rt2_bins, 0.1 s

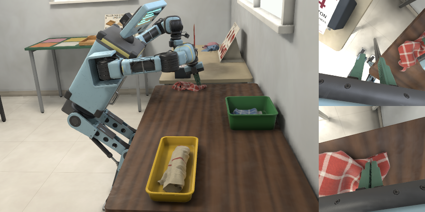R 559 47 30, 26 1 -97, 97 2 26, 2. L 419 196 157, 0 0 -100, 43 -90 0, 30. Base. Camera 614 -1947 645, -14 92 -35, 99 13 -6

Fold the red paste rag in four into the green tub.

0 130 125 134 130 131 123 248 128 124 127 128 128 130 186 128 128 128
